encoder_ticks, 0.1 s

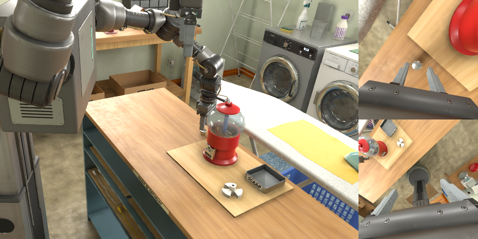R joints 161 9 -124 113 -40 56 -161, 379 -77 579, 0 0 -100, 0 -100 0, 110. L joints 80 39 -124 65 -50 9 90, 561 439 54, 0 0 -100, -52 -85 0, 46. Torso joints 868. Base. Camera 283 -896 828, 11 87 -49, 99 -7 8
3876,2150,640,3339,1594,2687,220,110,2957,2487,641,2782,1480,2145,3071,46,868,0,0,2048

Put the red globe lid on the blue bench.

3876,2151,640,3339,1594,2687,219,110,3029,2503,640,2865,1430,2136,3070,46,868,0,0,2048
